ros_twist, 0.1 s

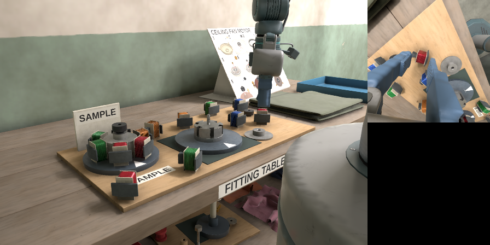R 505 -349 79, -1 1 -100, -65 76 1, 39. Camera -17 343 292, 75 -59 -31, -62 -78 -1

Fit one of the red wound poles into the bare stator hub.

twist: {linear: {x: 0.001, y: 0.003, z: -0.041}, angular: {x: 0.00, y: 0.00, z: 0.00}}
gripper: {position: 0.039}
